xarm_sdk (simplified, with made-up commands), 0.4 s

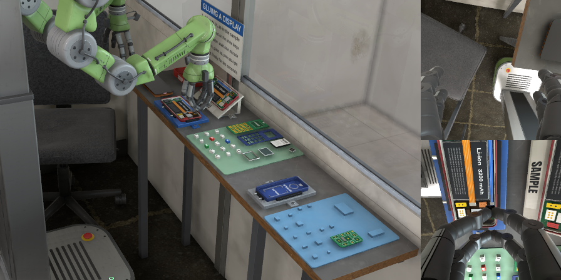R 450 -132 53, 0 0 -100, 100 0 0, 0, tips 19 -6 145, 18 8 147, -18 5 146, -18 -5 146. L 352 314 79, 0 0 -100, 12 -99 0, 126, tips 18 74 147, 18 -74 147, -18 -74 147, -18 74 147. Base. Camera -406 -1742 961, 43 76 -49, 88 -47 5
right.set_servo_cartesian([450.1, -131.8, 52.6, -179.9, -0.1, 89.9])
right.set_gripper_position(0)
right.move_thumb(18.5, -6.1, 145.5)
right.move_index(18.4, 7.9, 147.3)
right.move_middle(-18.4, 4.7, 145.6)
right.move_ring(-18.4, -4.7, 145.6)
left.set_servo_cartesian([352.1, 313.8, 78.6, 180.0, -0.1, 6.7])
left.set_gripper_position(850)
left.move_thumb(18.4, 74.0, 146.6)
left.move_index(18.4, -74.1, 146.5)
left.move_middle(-18.4, -74.1, 146.5)
left.move_ring(-18.4, 74.1, 146.5)
base.move(0.0, 0.0, 0.0)

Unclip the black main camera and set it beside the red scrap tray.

right.set_servo_cartesian([472.6, -46.4, 52.2, -179.9, -0.2, 89.9])
right.move_thumb(18.5, 9.9, 137.5)
right.move_index(18.4, -19.1, 131.3)
right.move_middle(-18.4, -18.2, 132.7)
right.move_ring(-18.4, 18.1, 132.7)
left.set_servo_cartesian([352.1, 314.1, 78.4, 179.9, -0.1, 6.7])
